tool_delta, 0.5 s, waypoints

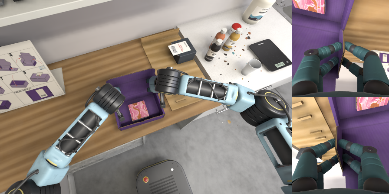R 53 565 297, -6 90 43, -99 -2 -12, 0, tips 19 -12 129, 19 3 125, -19 10 129, -19 -5 126. L -143 564 233, -20 90 38, -87 2 -50, 0, tips 19 11 129, 19 -4 126, -19 -10 129, -19 6 127. Base. Camera 1638, 1 92 39, 100 -1 0

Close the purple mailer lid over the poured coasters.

R489478502469504423529t500484501i500518504m500516501r500484503 L490522503531503577530t500516501i500482504m500483501r500516503 B500500500
